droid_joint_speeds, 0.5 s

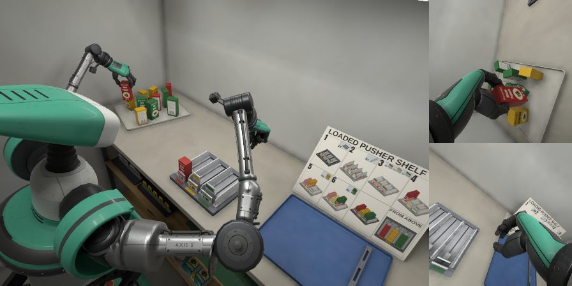R joints 117 58 -72 102 80 -93 43, 542 -237 280, -1 1 -100, 100 0 -1, 15, tips 16 32 124, 23 61 126, 7 62 125, -10 40 66, -21 39 60. L joints 76 64 -15 61 77 -93 -68, 557 576 204, 25 24 -94, -69 72 0, 39, tips 15 -20 124, 23 -74 125, 5 -74 125, -10 -42 56, -22 -42 51. Torso joints 189. Base. Camera -18 -588 772, 60 53 -60, 70 -72 6

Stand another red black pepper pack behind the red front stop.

[0.00, 0.00, 0.00, 0.00, 0.00, 0.00, 0.00, 0.84, 0.000, 0.000, 0.000, 0.000, 0.000, 0.000, 0.000, 0.000, 0.000, 0.000, 0.000, 0.000, 0.000, 0.000, 0.000, -0.28, -0.03, 0.03, 0.68, 0.20, 0.05, 0.40, 0.75, 0.000, 0.000, 0.000, 0.000, 0.000, 0.000, 0.000, 0.000, 0.000, 0.000, 0.000, 0.000, 0.000, 0.000, 0.000, 0.002, 0.000, 0.000, 0.000]
